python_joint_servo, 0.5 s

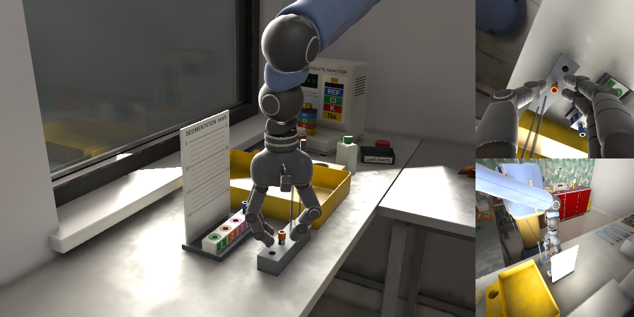R joints 109 19 -118 108 -68 10 147, 698 -33 65, 0 -7 -100, 87 49 -3, 28, tips 0 -26 177, 15 25 178, -15 24 178. Torso joints 617. Camera 357 650 500, 51 -79 -35, -84 -54 -1
arm.servo_j([1.898, 0.326, -2.060, 1.890, -1.191, 0.169, 2.571])
arm.gripper.move(0.028)
arm.move_thumb(0.000, -0.026, 0.177)
arm.move_index(0.015, 0.025, 0.178)
arm.move_middle(-0.015, 0.024, 0.178)
torso.move(0.617)

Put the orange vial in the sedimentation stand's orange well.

arm.gripper.move(0.014)
arm.move_thumb(0.000, -0.016, 0.177)
arm.move_index(0.015, 0.025, 0.179)
arm.move_middle(-0.015, 0.016, 0.179)
